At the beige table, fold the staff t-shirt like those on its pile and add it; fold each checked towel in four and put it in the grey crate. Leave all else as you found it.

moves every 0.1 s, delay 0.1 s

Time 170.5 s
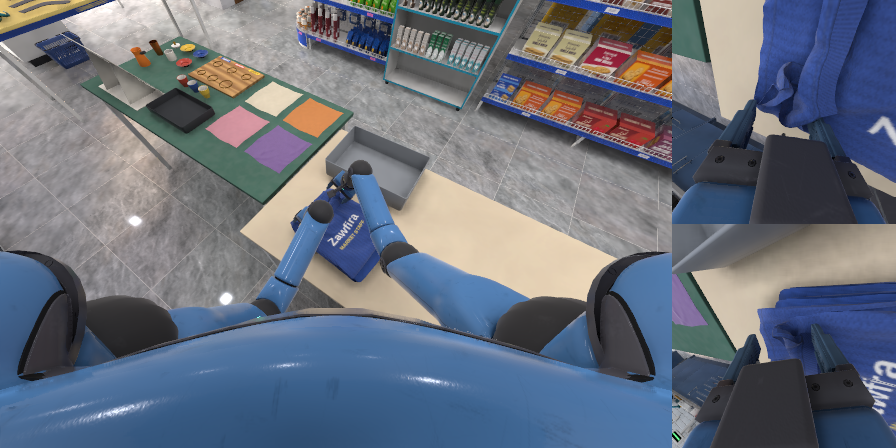C562 R500695387466590527571543444075e541637294 L469695347466591526572542444075e454651261 E500562

R490495506502500502500 L491495508
R489495507501500502500 L490496509
R489496507501500502500 L490497509
R489497508 L490498508
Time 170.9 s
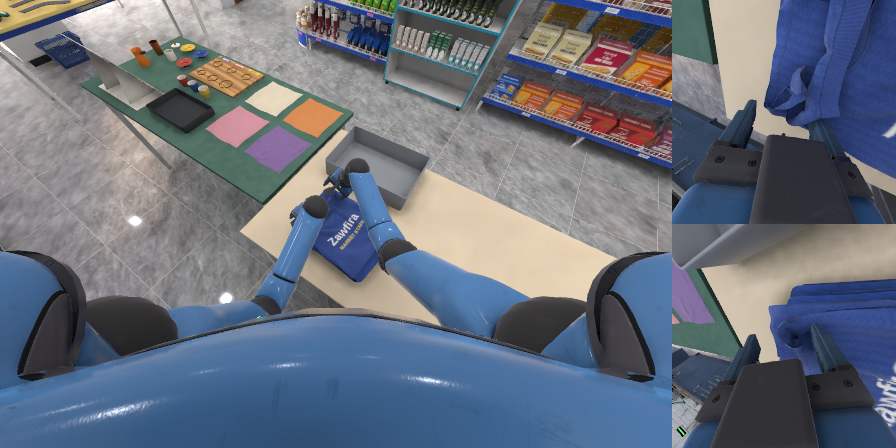C562 R496693389464589529570546445075e539635296 L465693351466591526572542445075e454651263 E500562

R490499508 L489499508
R490498508 L489499508
R490499508 L490499508
R489500509 L490500508
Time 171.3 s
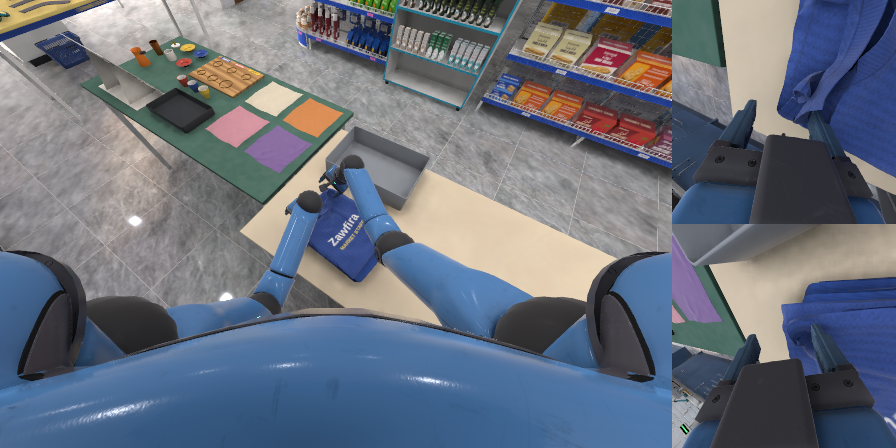C562 R491692393463588529569547445075e537632300 L461693354466591526572542444075e454650265 E500562

R489502508 L490501508
R490502508 L489502508
R491501508 L490503507
R492501506 L492502506
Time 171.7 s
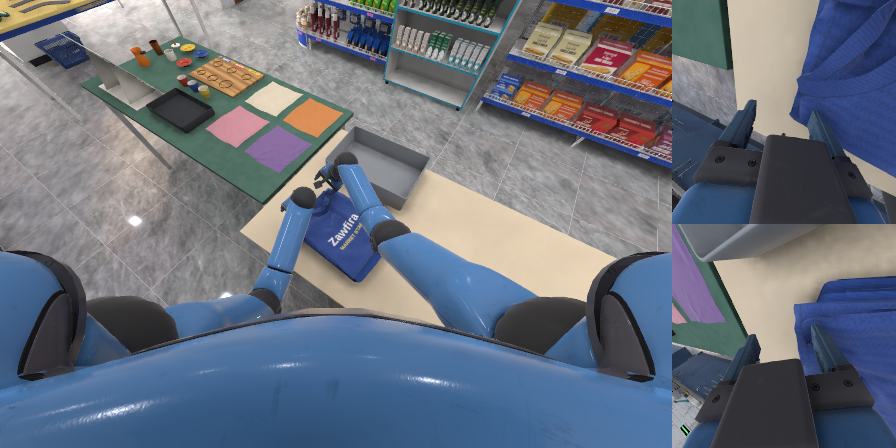C562 R486693397463588529569547445075e534626305 L456693358466591526572542444075e453650267 E500562

R494501504 L494501505
hold
hold
hold
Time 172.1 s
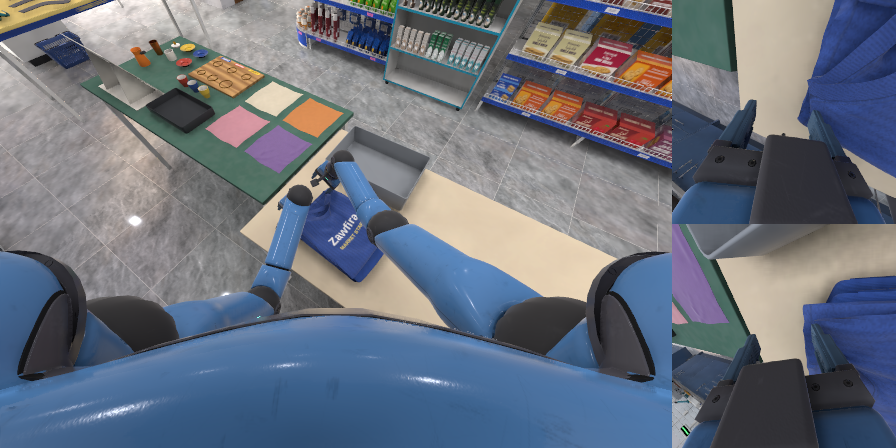C562 R484693399463588529569547445075e532622308 L453694360466591526572542444075e453649268 E500562

R500500500
R498500501 L498499501
R495498504501500501500 L494498505
R492494505 L490494506499500499500
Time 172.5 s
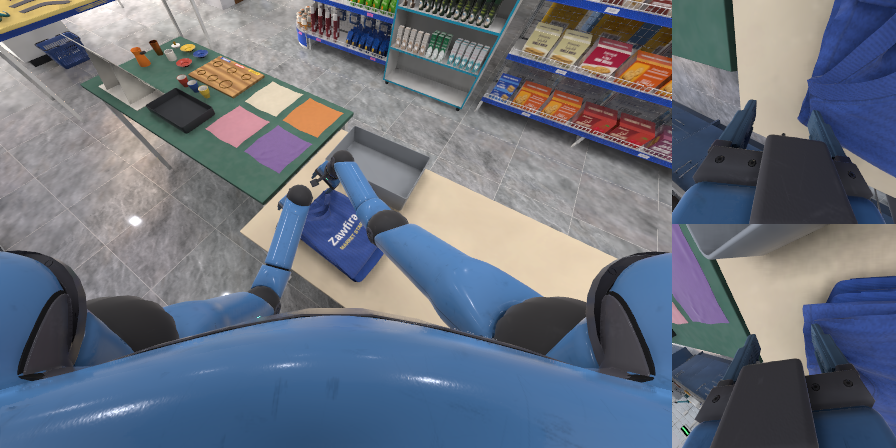C562 R483694399463588529569547445075e531622309 L453694360466591526572542445075e453649268 E500562

R493487502498500498500 L489486502498500497500
R496479499497500496500 L489480496497500496500
R499474494496500494500 L490476490495500494500
R502477490495500494500 L492477485495500494500
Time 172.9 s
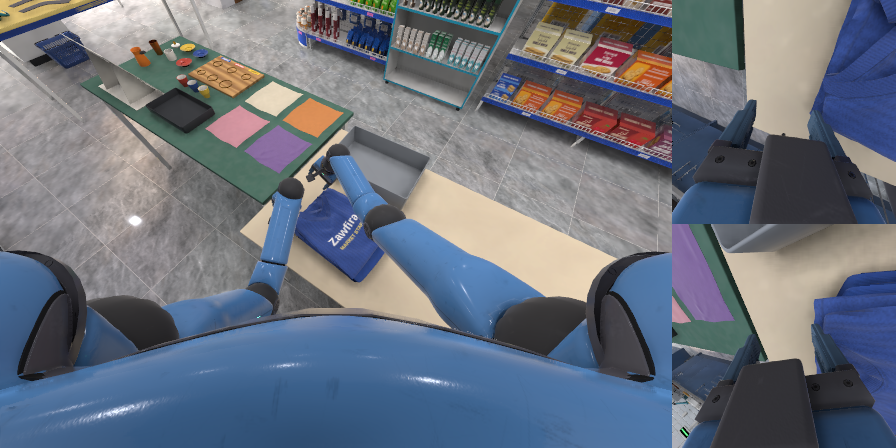C563 R481688400465589528570545445075e529619310 L448689361470593523573538443075e452649270 E500562

R505485488496500495500 L496486479498500496500
R508494487497500497500 L499496473499499497500
R510497487498500498500 L500500470500499497500
R511498486498500498500 L500501470501499498500
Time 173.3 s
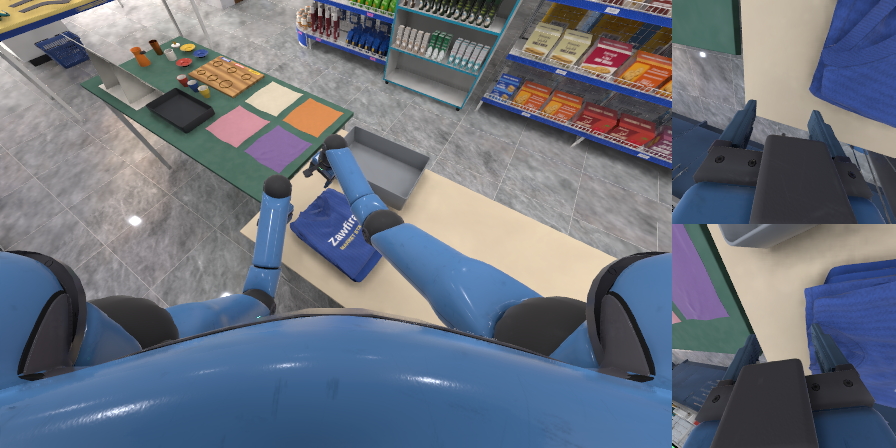C562 R483681395472593523573536442075e529622308 L446682352477595519576530442075e450650265 E500562

R510499486498500497500 L500501469501498498500
R510499487498500497500 L500501469500498497500
R509499487498500498500 L500502470500499497500
R510499487498500498500 L500502470500499498500
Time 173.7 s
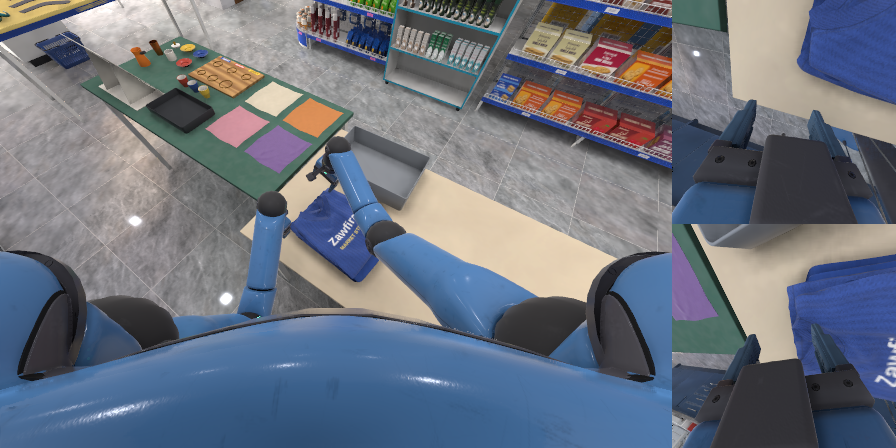C562 R487680389475595520574532441075e531627303 L446683338481596520578527444075e448653252 E500562

R510499486498500497500 L500501470501499498500
R509499487498500498500 L500501472501499498500
R507499490498500499500 L500501477500499498500
R506499493499500499500 L500500485
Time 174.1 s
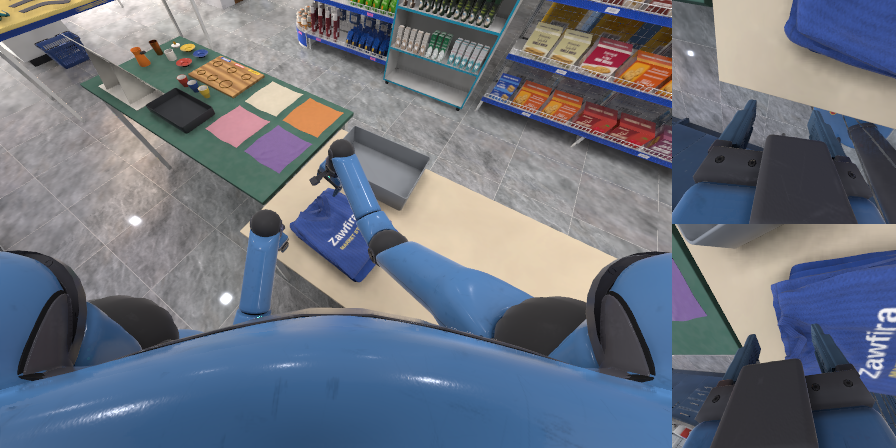C562 R492680383478596518575528440075e533632299 L446683325483596521580526446075e446653238 E500562

R503500497 L500500493500500499500
hold
hold
hold
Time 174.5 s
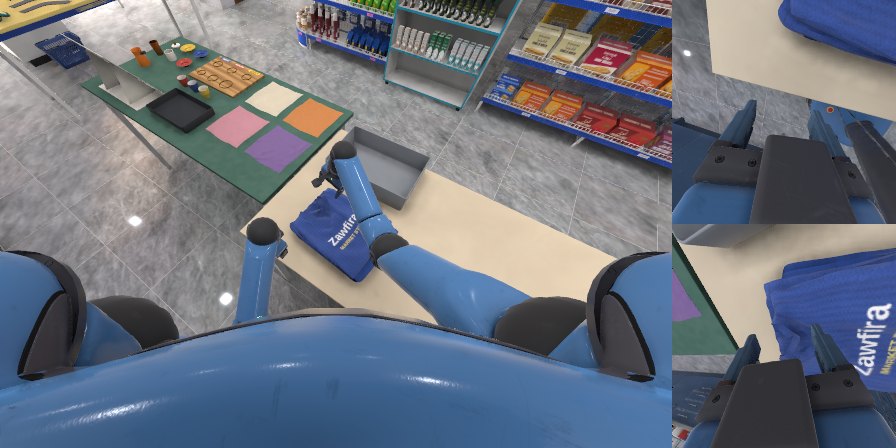C562 R493680382479596517575527440075e534633298 L446683321485597521580524446075e445652234 E500562

R506500493500498499460 L500500500500498499460
R513500485501495497460 L501499500500496498460
R520500478501493496460 L501499499500494498460
R525500472501492496500 L501498499501492497500
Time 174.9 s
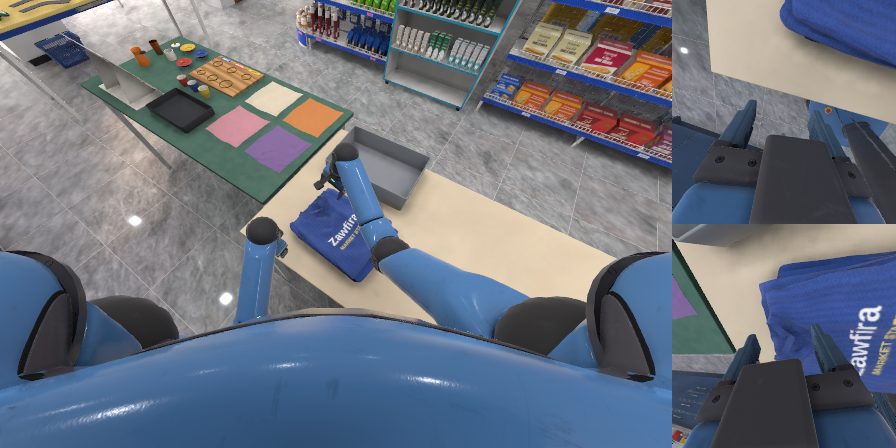C562 R496680378481597517578525443075e535635295 L447683321486597520582523448075e445652234 E500562

R528501469501491496500 L502498499501492496460
R528501469501491495468 L502498499501492496473
R528501470501491495500 L502498499501492496500
R528501470501491495500 L501499499500492496500
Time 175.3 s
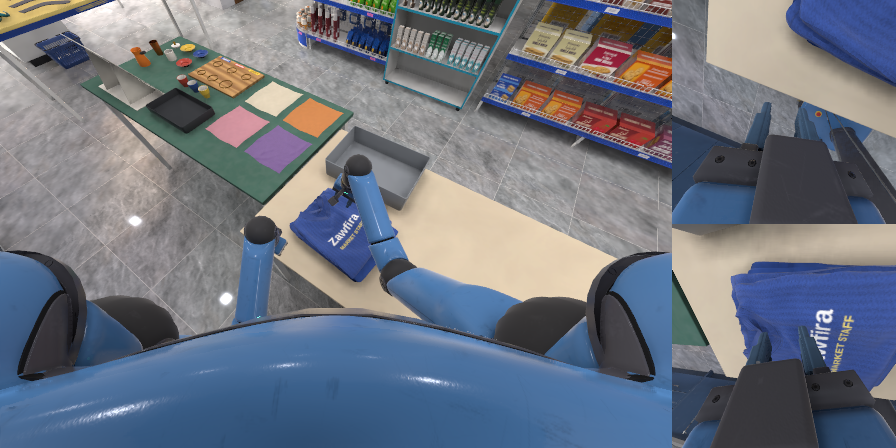C562 R508680366485597517586521454035e541643283 L447683321489597520589519459035e445652234 E500562

R528501470501491495500 L501499500500492496500
R527501470501491495500 L502498500501491496500
R528501469502491495500 L502498500501491497500
R528501469502491495500 L502499499500492497500
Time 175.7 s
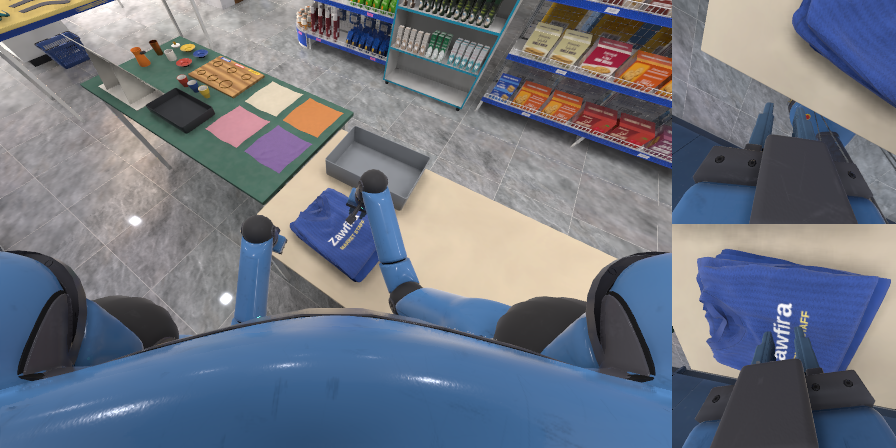C562 R520680352489598517593516467030e547649270 L448682321492598520595513471030e446652235 E500562

R528501470501491495500 L502499499500492496500
R527501470501491495500 L501498500501492496500
R527501470501491495500 L501498500501492496500
R527501470501491495500 L501499500501492496500
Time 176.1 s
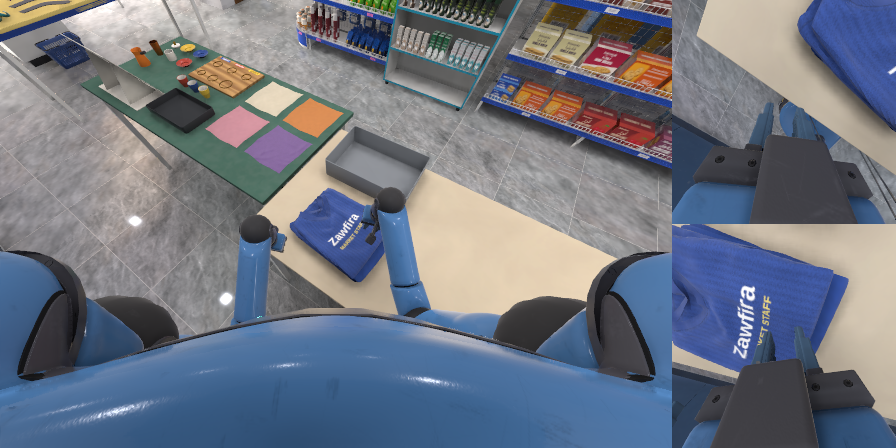C562 R533681339494598519598510482030e552652255 L449682321495598519598508484030e446652235 E500562

R528501470501491495500 L502499499501492496500
R527501471501492495500 L502498499501492496500
R521500477501493496500 L501498500500494497500
R515500484501495497500 L501499500500496498500
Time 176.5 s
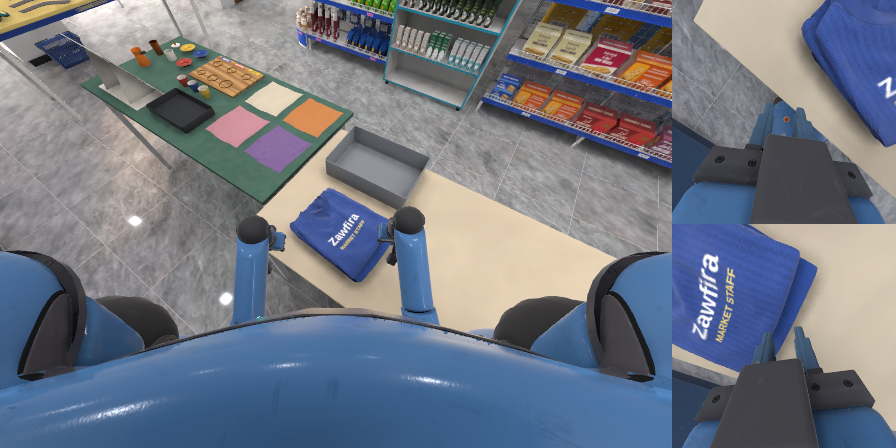C562 R545681325498598520600503495030e555653239 L449681320499598520600502497030e446652234 E500562

R508500492
L500500500500499500500
hold
hold
